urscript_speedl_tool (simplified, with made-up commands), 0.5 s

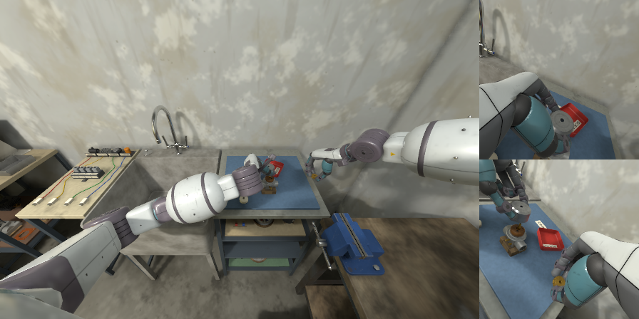R 334 495 508, -1 100 0, -41 0 91, 17, tips 21 40 153, 34 76 154, 9 79 154. L 125 483 542, 67 63 40, 51 0 -86, 30, tips 21 -23 153, 22 -92 155, 9 -54 82. Camera 655, 0 62 78, 100 0 0

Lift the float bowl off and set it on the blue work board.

right: speedl(in_tool([0.000, 0.000, 0.000, 0.00, 0.00, 0.00]), a=5)
right: rq_move(252)
right: set_thumb([0.000, 0.000, 0.000])
right: set_index([0.000, 0.000, 0.000])
right: set_middle([0.000, 0.000, 0.000])
left: speedl(in_tool([-0.169, -0.073, -0.031, 0.14, 0.00, -0.11]), a=5)
left: rq_move(224)
left: set_thumb([0.000, 0.000, 0.000])
left: set_index([0.000, 0.000, 0.000])
left: set_middle([0.000, -0.002, -0.003])
